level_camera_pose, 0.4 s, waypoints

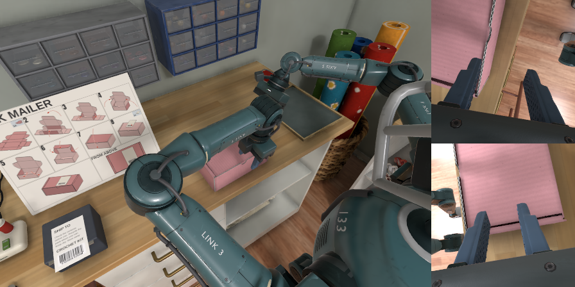R 123 538 610, -47 82 -32, -56 1 83, 32. L 80 547 445, -10 98 15, 54 18 -82, 49. Base. Camera 706, -3 73 68, 100 4 0
R531635403453582468444501583032 L520637361490598515554518418049 B500500500

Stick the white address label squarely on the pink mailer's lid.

R519622400456584468445503584032 L497635342480592533550538422030
